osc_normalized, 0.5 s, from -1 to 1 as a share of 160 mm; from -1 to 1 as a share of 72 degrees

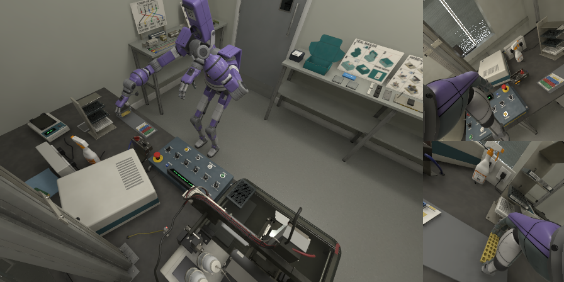R 664 -303 810, 1 0 -100, 100 -4 1, 68, tips 15 6 124, 24 88 126, 6 89 125, -10 41 57. L 485 217 1179, 0 0 -100, -100 0 0, 96, tips 15 12 123, 21 -106 124, 4 -106 125, -13 -107 122. Base. Camera 1138 894 1855, -52 -38 -77, -64 76 5

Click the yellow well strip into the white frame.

[-0.052, 0.669, -0.003, -0.002, -0.002, 0.032, -0.11, 0.000, 0.000, 0.000, 0.000, 0.000, 0.000, 0.000, 0.000, 0.000, 0.000, 0.000, 0.000, 0.000, 0.000, 0.000, 0.000, 0.000, 0.000, -1.00, 0.000, 0.000, 0.000, 0.000, 0.000, 0.000, 0.000, 0.000, 0.000, 0.000, 0.000, 0.000, 0.000, 0.000, 0.000]
